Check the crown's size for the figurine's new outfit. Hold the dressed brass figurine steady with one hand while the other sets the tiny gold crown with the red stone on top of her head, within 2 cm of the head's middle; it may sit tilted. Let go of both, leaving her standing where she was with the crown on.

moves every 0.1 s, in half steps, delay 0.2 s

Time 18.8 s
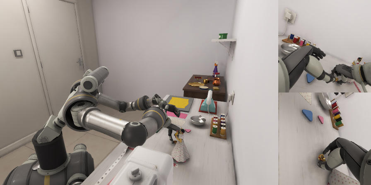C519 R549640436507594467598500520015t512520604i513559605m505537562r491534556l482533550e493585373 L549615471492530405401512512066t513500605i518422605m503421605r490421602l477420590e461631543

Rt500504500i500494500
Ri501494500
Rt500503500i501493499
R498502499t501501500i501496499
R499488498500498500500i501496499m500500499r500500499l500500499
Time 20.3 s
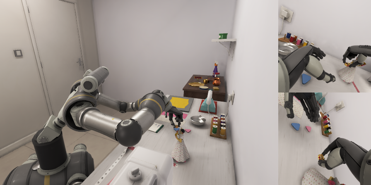C519 R548611433512594469594500534008t513524604i513551606m505537561r492533554l482533548e488579367 L549615464491530405402512513063t513498605i518423605m503422605r490423602l477423591e462631540

R495442455502470501500e466506465 L500506402504502501500t500498500i500501500e524482455
R494460448500468500500 L499506396504502501500e530464463
R494476444500468500500 L499510396504502499500e533452464
R494486448500470500500 L498512399e530448461
R493494452500474500500 L497518405e526452455
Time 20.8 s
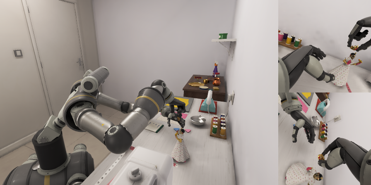C519 R547595422519594473581500558008t513524604i513551606m505537561r492533554l482533548e480580360 L549617438489533406402511516060t513496604i518425605m503424605r490424602l477423591e468627529

R495500459500478500500 L495524417e520462454
R496502463500482500500 L494526427e513472454
R498502472500486500500 L495520440e510478457
R498502479499490502500 L496518449e505482460
R499502489499494502500 L497514462e504486466
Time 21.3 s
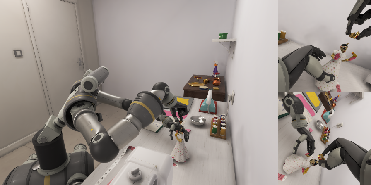C519 R546593410525595478567499574008t513524604i513551606m505537561r492533554l482533548e470581352 L547622415489534407402512516060t513497604i518424605m503424605r490424602l477423591e474615517

L496510472e503488476
L498506485e502492486
Le502498494
R500500500
hold
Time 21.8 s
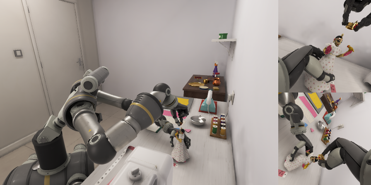C519 R546594408525595479564500577008t513524604i513551606m505537561r492533554l482533548e468582351 L547625407489534407402512516060t513497604i518424605m503424605r490424602l477423591e475612509

hold
L500500500
L502500501t500495500i500503500m500503500r500504500l500507501
L504500501t500492500i500507500m500507500r500507500l500510501
R502502499 L504498501502500501500t500489500i500510500m500510500r500510500l500512501
L506498502t500489500i500511500m500511500r500511500l500506500e503490497
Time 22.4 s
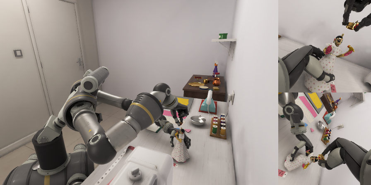C519 R546593408525595479564500576008t513524604i513551606m505537561r492533554l482533548e468582351 L547625407489534407402512516059t513496604i518425605m504425605r490424602l477424591e475612509

Lt500491500i500510500m500511500r500511500l500505500e503492497
R502500499 Lt500497500i500502500m500501500r500505500
Lt500494499i500503499m500501499r500505500l500505500
Lt500494499i500503499m500501499r500504500l500505500
R500500500
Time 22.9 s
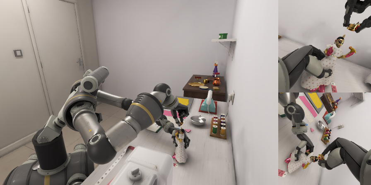C519 R546594408525595479564500576008t513524604i513551606m505537561r492533554l482533548e468582351 L548625408489535407402511516031t513482604i517439605m504439605r490439602l477437592e476611508

R502502499 Lm500502500
Li500501500r500502500l500502500
Lt500496499i500501500m500501500
R502500501 Li500502500m500502500
Lr500501500l500501500
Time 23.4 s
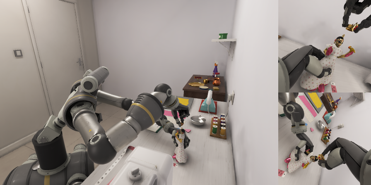C519 R547594407525595479564500576008t513524604i513551606m505537561r492533554l482533548e468582351 L548625408489535407402511516026t513479604i517442604m504440605r490443602l477442592e476611509

Lt500497500
R501500498 Lr500501500l500501500
R502502499 Lt500496500i500503500
R502502499 Lt500501501i500500501m500500501r500501500l500501500
Lt500498501i500504501m500503501r500504500l500505500
R502500499 Lt500496500i500506500m500504500r500505500
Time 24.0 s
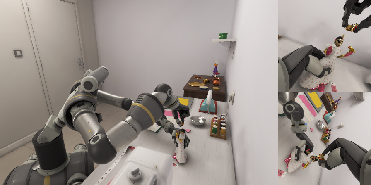C519 R547594407525595479564500576008t513524604i513551606m505537561r492533554l482533548e468582351 L548625408489535407402511516024t513477604i518441605m504442605r490445602l477444592e476611509

Lt500495500i500508499m500505500r500505500l500505500
L501500498t500493500i500509499m500506500r500505500l500505500
R501500498 Lt500497499i500504499r500506500l500505500
Lm500507499r500506500l500505500
Lm500507499r500507499l500506500
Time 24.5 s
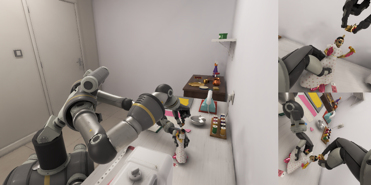C519 R548594407525595479564500576008t513524604i513551606m505537561r492533554l482533548e468582351 L548625408489535407402511516022t513479606i518443606m504445606r490450603l477450592e476611508

R500500500 Lm500507499r500503499l500505500
Lt500495499m500508499l500506500
Lt500492498i500503499m500503498r501500499l500499500
Lt500487498i500505499m500504498l500495500
Lm500504497
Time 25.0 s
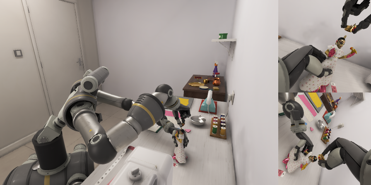C519 R548594407525595479564500576008t513524604i513551606m505537561r492533554l482533548e468582351 L548625407489535407402511516022t513482605i518445606m503449607r489454603l477458592e476611508

Lr500501500
hold
Lt500488497m501505498
hold
Lt500488497
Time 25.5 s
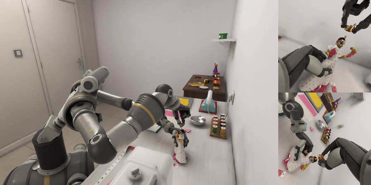C519 R548594407525595479564500576008t513524604i513551606m505537561r492533554l482533548e468582351 L548625407489535407402511516021t513480605i518445606m503448606r490455602l477453592e476611508

Lt500490498m500505499
hold
R499504498
R498510493
R498514491
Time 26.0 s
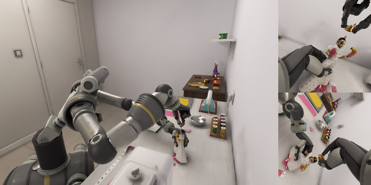C519 R548594407525595479564500576008t513524604i513551606m505537561r492533554l482533548e468582351 L548625407489535407402511516021t513480605i518445606m503449606r490455602l477453592e476611508

R499516496
R500516500
R500514500
R500508500
Ll500501500
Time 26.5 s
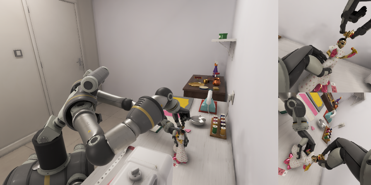C519 R547598406525595479564500576008t513524604i513551606m505537561r492533554l482533548e466583350 L548625408489535407402511516019t513479605i518445606m503449606r490455602l477453592e476611508

hold
Lr500501500
R500500500t502503500m500500499r500501499
hold
hold
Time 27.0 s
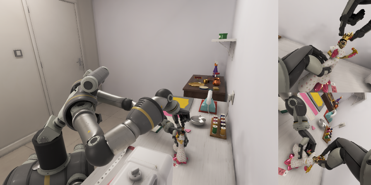C519 R547599406525595479564500576008t512523604i513551606m505537561r492533554l482533548e466583350 L548625408489535407402511516015t513476605i518446606m503452606r490455602l477454592e476611508

Rt501504499 L500500500
hold
hold
hold
Lt500496499
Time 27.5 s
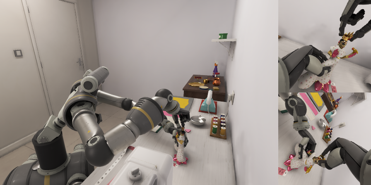C519 R547599406525595479564500576008t513523605i513550606m505537560r492534553l482533548e466583350 L548625407489535407402511516012t513474604i518447606m503453605r490456602l477454592e476611508

hold
hold
R500496500 Lt500504501i500496501m500493501r499492501l499493501
R500490500 Lt499515501i500486501m500486501r499481501l498483501
R500484500 Lt499520501i500481500m500477500r500478500l501480501
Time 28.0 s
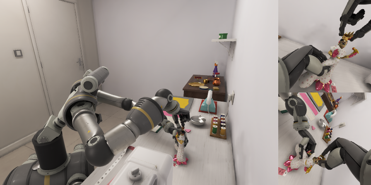C519 R547599406525595479564500576008t513523604i513550606m505537560r492534553l482533548e466583350 L548625408489535407402511516009t513472604i518448605m503453605r490456602l477454592e476611508

R500482500 Lt500517500i500485499r501479499l500483499
R501484498i500499499 Lm500488499r501488499l500488498
R501488498 Ll500492498
R501494498503500503500
R501496498508500507500 Ll501498500
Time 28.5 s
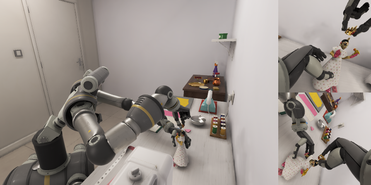C519 R547595406525595479564500577008t513524604i513551606m505537560r492534553l482533548e467582351 L548625408489535407402511516050t513492605i518430605m503430605r490430603l476431593e476611508

R501498496510500507500
R499500498508500507500 L499500498
R499500498508500507500 L497500489
R501500498510500507500 L497500480498500499500
R501500496510500509500 L498500479
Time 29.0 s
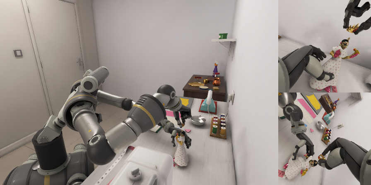C519 R547594405520597485564498577008t513524604i513551605m505537560r492534553l482533548e467582351 L548625407489535407402511516053t513493604i518429605m503428605r490428602l477426592e476611508

R501500498508500509500 L499500483t500498500i500503500m500502500r500502500l500501500
R501500498508500507500 Lt500494500i500506500m500506500r500505500l500505500
R501500498508500507500 Lt500491500i500509500m500509500r500509500l500508500
Lt500489500m500511500r500511500l500510500
R500500500502500501500 Lt500496500i500505500m500505500r500505500l500503500
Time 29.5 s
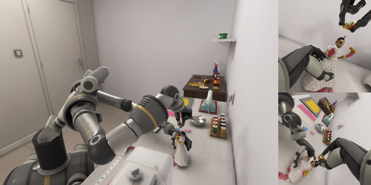C519 R547594405513599494565496576008t513524604i513551605m505537560r492534553l482533548e468582351 L547624403489534407402512516048t513491604i518431605m503430605r490430602l477428592e475611504

L500500500t500497500i500504500m500505500r500504500l500503500
Lt500501500i500499500m500501500r500502500l500504500
Lt500495499i500501500m500502500r500505500l500507500
Lt500493499i500503500m500502500r500505500l500506500
hold
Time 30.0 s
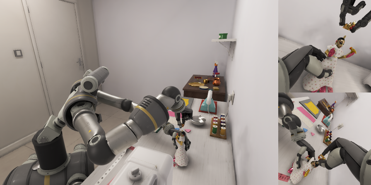C519 R547594405512599496565495576008t513524604i513551605m505537560r492534553l482533548e467582351 L547624403489534407402512516031t513483605i518440605m503440605r490440602l477437592e475611504

Rt499502500 Lt500495499l500502500
Lt500494499i500502499m500502499r500502500l500503500
Li500502499r500502500
Li500502500m500502500
hold
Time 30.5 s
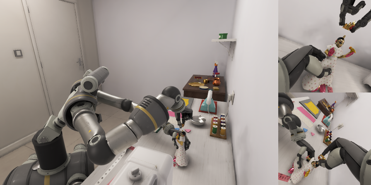C519 R547594405512599496565495576008t513524604i513551605m505537560r492534553l482533548e467582351 L547624403489534407402512516024t513479604i518442605m503443605r490445602l477444592e475611504

Lr500501500
Lt500495499i500503499m500501500r500502500l500501500
Li500504499m500502500
Lt500500501i500502500m500501500r500502500l500502500
Lt500497500i500504500m500504500r500505500l500506500
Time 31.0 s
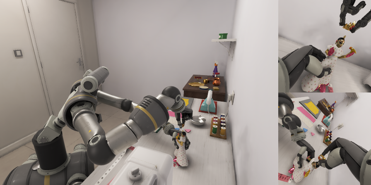C519 R547594405512599496565495576008t512524605i513551605m505537560r492534553l482533548e467582351 L547624403489534407402512516022t513478604i518442605m503445605r490447602l477446592e475611504

Lt500496500m500504500r500505500
Lt500494500i500505500m500504500r500506500l500506500
Li500506500m500505500r500506500l500506500
Lt500498500m500505500r500506500l500506500
Li500508499m500505500r500506500l500506499
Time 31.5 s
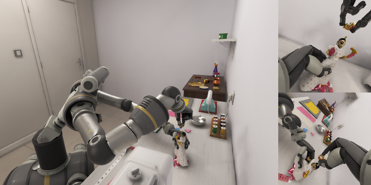C519 R547594405512599496565495576008t512524605i513551605m505537560r492534553l482533548e467582351 L547624403489534407402512516019t512478605i518444606m503448605r490453603l477452592e475611504

Li499509499m500506500r500505499
Lm500506499
Li499509499m500506499l500501500
Li500509499m500506500
Li500509498m500505500
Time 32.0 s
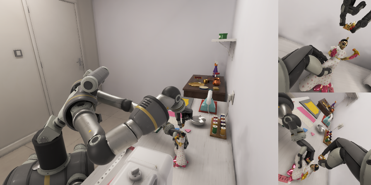C519 R547594405512599496565495576008t512524605i513551605m505537560r492534553l482533548e467582351 L547624403489534407402512516015t512479605i518449606m503455606r490461602l477459591e475611504

Li500510497
Lt500491498i500507498m500501499
Lt501488498i499506498m500501499
Lt501491498i499503499
hold
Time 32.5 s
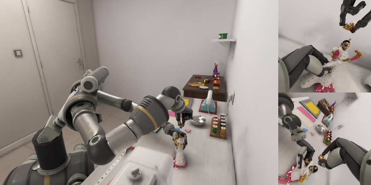C519 R547594405512599496565495576008t512524605i513551605m505537560r492534553l482533548e467582351 L547624403489534407402512516005t512477605i518458605m503462605r490462602l477460592e475611504

Lt500496499i500502499
hold
hold
hold
hold
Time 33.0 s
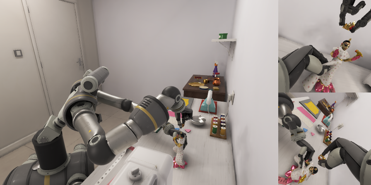C519 R547594405512599496565495576008t512524605i513551605m505537560r492534553l482533548e467582351 L547624403489534407402512516000t513471604i517459605m503462605r490462602l477460592e475611504

hold
hold
hold
hold
hold
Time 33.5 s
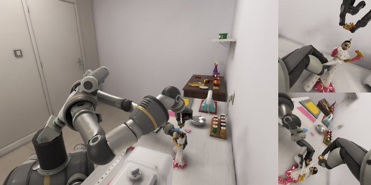C519 R547594405512599496565495576008t512524605i513551605m505537560r492534553l482533548e467582351 L547624403489534407402512516000t513470604i518459605m503462605r490462602l477460592e475611504

hold
hold
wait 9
L501500502
L502500507
L504500509
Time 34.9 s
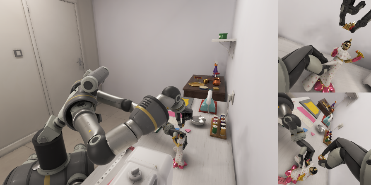C519 R547594405512599496565495576008t512524605i513551605m505537560r492534553l482533548e467582351 L547624403489534407402512516000t513470604i518459605m503462605r490462602l477460592e475611504

L505502512t500496499
L505502512i500503499
L506500514t500495499m501501500
L506500514t500495499
L506500514i499504499
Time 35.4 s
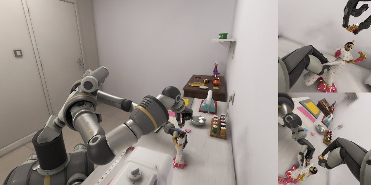C519 R547594405512599496565495576008t512524605i513551605m505537560r492534553l482533548e467582351 L548625405489534407402512516000t513470604i518459605m503462605r490462602l477460592e475612505

L506500514t500494498m500502499
L506500516
L503500511i500504498
L502500507m500502499e502496507
L501500504e505492506
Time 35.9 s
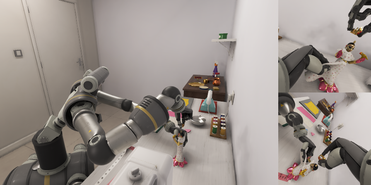C519 R547594405512599496565495576008t512524605i513551605m505537560r492534553l482533548e467582351 L550624409489534407402512516000t513470604i517459605m504462605r490462602l477460592e475612507

L501500504e503492505
Le501496502
R500500500 L501500502
hold
hold
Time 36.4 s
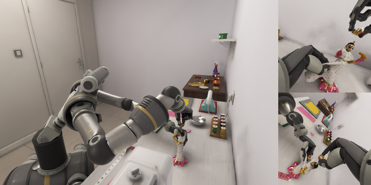C519 R547594405512599496565495576008t512524605i513551605m505537560r492534553l482533548e467582351 L550624410489534407402512516000t513470604i518459605m503462605r490462602l477460592e475611509

hold
Lt500499500i499499501m500497501r499495502l498496502
Lt499514502i500482503m499478503r498478504l495483503
Lt499530502i501464502m500460502r499461502l497466500
Lt500532500i500463499m500461499r499466499l502466496
Lr502480498l504475495
Lt500510498i499489498r502490497l503488496
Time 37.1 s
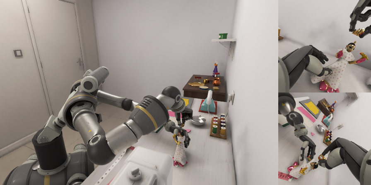C519 R547594405512599496565495576008t512524605i513551605m505537560r492534553l482533548e467582351 L550624410489534407402512516041t512488607i519435608m503434609r488434606l472436594e476611509

Lr501493498l501493497
hold
hold
hold
hold
hold
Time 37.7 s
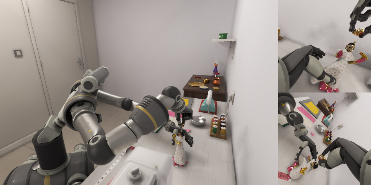C519 R547594405512599496565495576008t512524605i513551605m505537560r492534553l482533548e467582351 L550624410489534407402512516074t512504604i518417606m503418606r489417602l477417588e476611509

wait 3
L498500499498500499500
L496500499498498501500
L496502501498498501500
L496500501498498499500
L496500501498498499500
L494500498498498499500
L496500499
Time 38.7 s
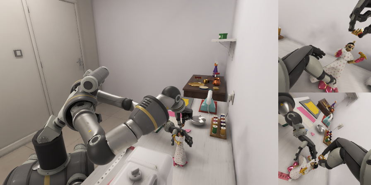C519 R547594405512599496565495576008t512524605i513551605m505537560r492534553l482533548e467582351 L549625410490532406402512514074t512504604i518417606m503418606r489417602l477417588e476611510

L496500499498498501500
L496500501
L496500501498498499500
L498502501498498499500
L496500499498498501500
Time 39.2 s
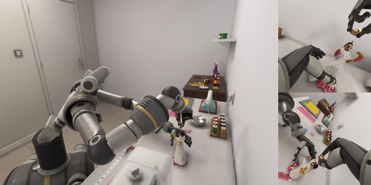C519 R547594405512599496565495576008t512524605i513551605m505537560r492534553l482533548e467582351 L548624410491530405401511513074t512504604i518417606m503418606r489417602l477417588e476610512

L496500499
L496498499498498499500
L496500501498496499500
L496500501
L496500499498498499500
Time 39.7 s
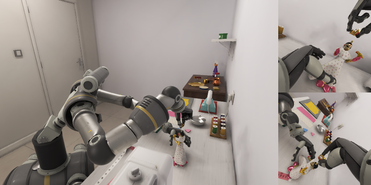C519 R547594405512599496565495576008t512524605i513551605m505537560r492534553l482533548e467582351 L547625410493529404401512511074t512504604i518417606m503418606r489417602l477417588e477608513

L496502499
hold
hold
hold
L501500498
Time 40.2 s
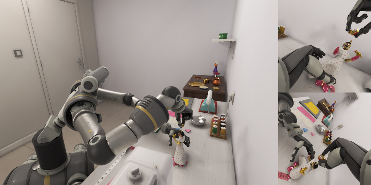C519 R547594405512599496565495576008t512524605i513551605m505537560r492534553l482533548e467582351 L546625410495527404401512509074t512504604i518417606m503418606r489417602l477417588e478603514

L500500492
L499500483499502502500
L499500477499504502500
L499500475
L500500473498502499500
